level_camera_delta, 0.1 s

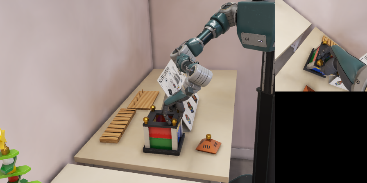R 102 556 1065, 0 100 0, -93 0 37, 17, tips 2 33 123, 25 63 125, 7 65 125, -10 41 56, -22 42 51. Base. Camera 714, -3 36 93, 100 9 0

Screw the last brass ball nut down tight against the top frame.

R500500500500500500517t507488501i500510500m500509500r500500502l501499504 B500500500
